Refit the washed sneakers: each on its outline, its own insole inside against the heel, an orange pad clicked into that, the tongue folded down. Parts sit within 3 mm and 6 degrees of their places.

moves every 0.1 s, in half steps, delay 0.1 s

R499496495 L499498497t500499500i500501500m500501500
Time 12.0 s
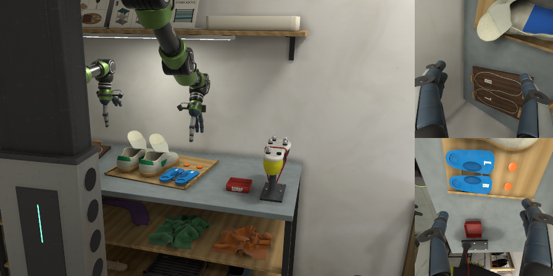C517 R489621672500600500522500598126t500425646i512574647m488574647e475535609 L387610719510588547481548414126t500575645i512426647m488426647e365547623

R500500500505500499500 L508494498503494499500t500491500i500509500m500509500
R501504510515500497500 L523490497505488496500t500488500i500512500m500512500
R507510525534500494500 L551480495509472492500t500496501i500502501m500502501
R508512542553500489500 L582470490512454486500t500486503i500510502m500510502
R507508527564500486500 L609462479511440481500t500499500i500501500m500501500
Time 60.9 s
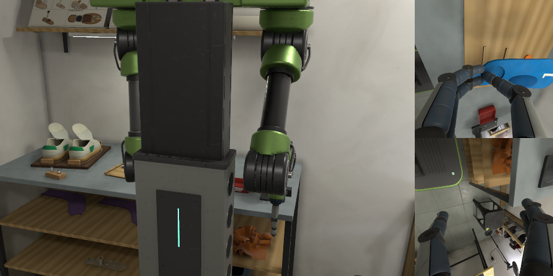C517 R562658554510593536526463589126t500425646i512574647m488574647e538585468 L455640652512595529535469588000t500507642i512493644m488493644e452607535

L500440500
L500468500
hold
L500496500
hold
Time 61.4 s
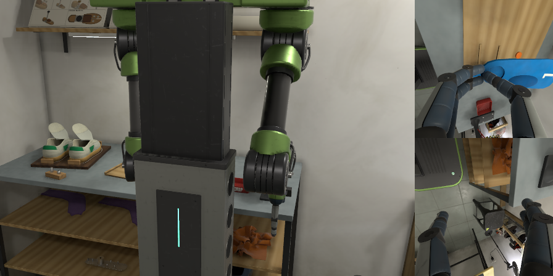C517 R562658554510593536526463589126t500425646i512574647m488574647e538585468 L455630652512595529535469588000t500507642i512493644m488493644e451608538

hold
B500502500
B500509500
B500519500
B500529500
B500538500
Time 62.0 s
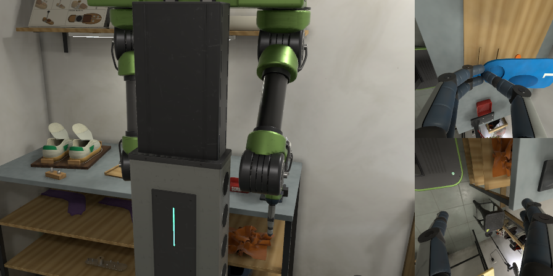C517 R559658555510593536526463589126t500425646i512574647m488574647e534585469 L452629653511595529535469588000t500507642i512492644m488493644e448608540

B500546500
B501553500
B501558500
B500562500
B500564501
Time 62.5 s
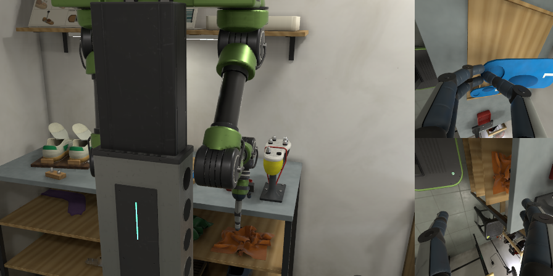C517 R530658563510593536526463589126t500425646i512574647m488574647e509585476 L422630661511595529535469588000t500507642i512492644m488493644e422608547

B501565501
B501564500
B500561500
B500556500
B500551500
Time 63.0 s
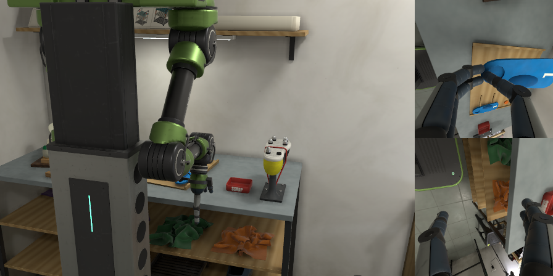C517 R498658573510593536525463589126t500425646i512574647m488574647e475585486 L391630670512595529535469588000t500507642i512492644m488493644e388608557

B500544500
B500536500
B501527500
B501517500
B500507500
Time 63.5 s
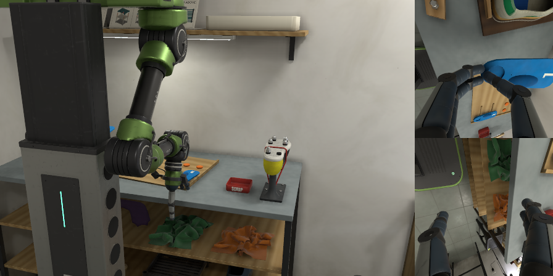C517 R476657579510593536525463589126t500425646i512574647m488574647e453585493 L368630677512595529535469588000t500507642i512492644m488493644e367608563

hold
hold
hold
hold
hold
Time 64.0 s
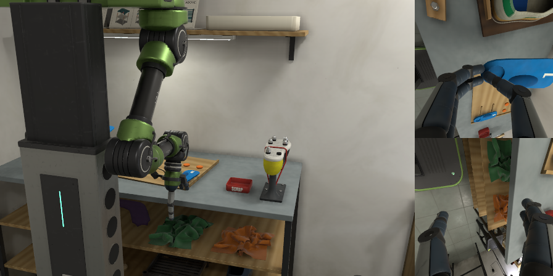C517 R476658579510593536525463589126t500425646i512574647m488574647e451585493 L369630677511595529535469588000t500507642i512492644m488493644e365608564

L489480503
L477460503497500501500
L449450508488496505500
L420454514475490507500
L391466521465486510500
